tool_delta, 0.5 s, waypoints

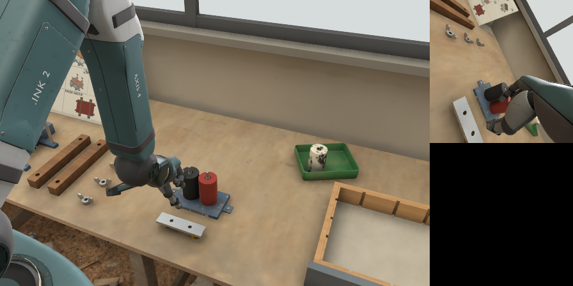R -98 628 628, 27 96 4, 9 -7 99, 30, tips 15 15 125, 15 78 126, 6 43 74. Camera 737, -1 61 80, 100 2 0

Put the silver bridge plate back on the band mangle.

R514476545512522529501t500500500i500500500m500500500
